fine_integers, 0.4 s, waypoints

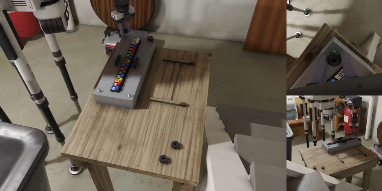R 513 189 104, 0 0 -100, 73 68 0, 29. Base. Camera 711 -937 856, -7 67 -74, 100 7 -4
51345,18870,10412,12597,28766,59,2899,0,0,0

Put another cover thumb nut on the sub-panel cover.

51349,18870,9506,11912,29013,112,2402,-11,-9,0
